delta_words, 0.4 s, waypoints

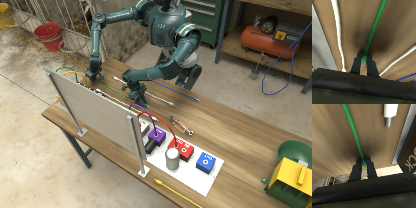R -501 1050 1147, -35 91 23, -55 0 -84, 14. L -136 1054 906, 35 90 -24, 56 0 83, 15. Base. Camera 1889, -5 76 65, 100 6 0

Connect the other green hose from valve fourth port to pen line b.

R up 7 tipnear 2 tipright 1 close 14 L up 5 away 1 tipaway 1 tipleft 2 close 15 B500500500
